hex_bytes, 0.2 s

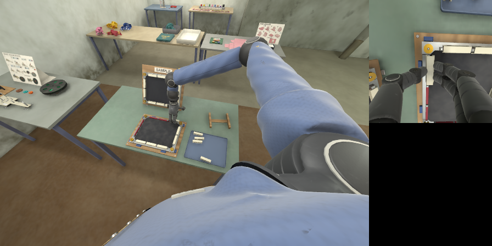R -82 789 633, -3 100 -3, -27 -4 -96, 12, tips 0 -19 176, 15 15 178, -15 16 177. Base. Camera 871, 0 80 60, 100 0 0

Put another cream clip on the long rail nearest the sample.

7177D882F800800800FFF800800800800800800800800800800800800
